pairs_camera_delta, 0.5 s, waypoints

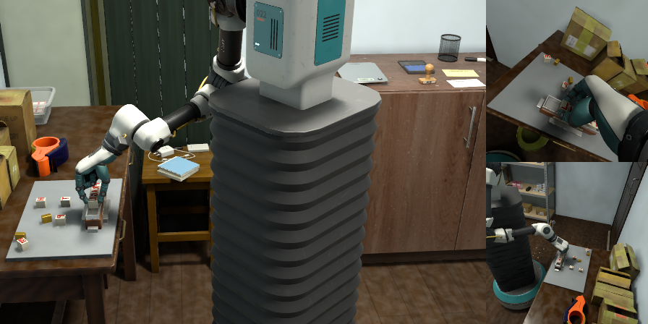R -384 93 1731, 0 95 30, -100 3 -9, 10, tips 15 30 124, 15 64 125, 7 45 62, -10 43 56, -22 41 51. Base. Camera 1712, 1 -89 -46

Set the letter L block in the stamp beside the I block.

position x=+0 y=+7 z=+5 rotation rx=+0.0 ry=+0.0 rz=+0.1 grip=-10 thumb thumb_x=+1 thumb_y=+9 thumb_z=-2 index index_x=+1 index_y=-10 index_z=-3 middle middle_x=+0 middle_y=+0 middle_z=+2 ring ring_x=+0 ring_y=+0 ring_z=+1 little little_x=+1 little_y=+0 little_z=+0 | base forward=+0 left=+0 turn_left=+0.0
